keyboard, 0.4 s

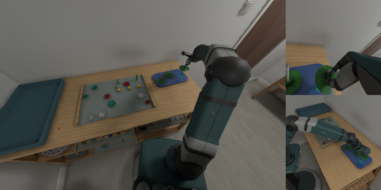R 355 490 672, -18 98 11, 54 0 84, 6, tips 15 32 124, 15 61 125, 6 45 62. Camera 615, 0 80 61, 100 0 0

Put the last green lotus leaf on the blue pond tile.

> d2 f8 w1 x6
